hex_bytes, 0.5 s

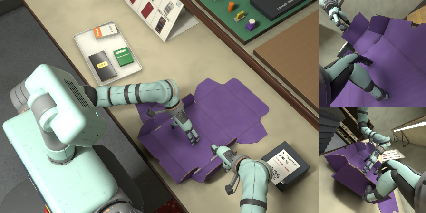R 191 1207 537, -12 97 20, -50 -24 83, 22, tips 13 15 91, 14 63 91, 5 37 62. L 86 1300 678, 3 100 -2, -75 3 66, 81, tips 13 11 102, 17 -89 104, 4 -91 105. Base. Camera 1312, 0 85 52, 100 0 0

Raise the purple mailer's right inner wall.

81F95B75E90C802802BB080C8088038008008008008008007F980A8028008008001817FB7F38078008008007FF80E7FF800800800
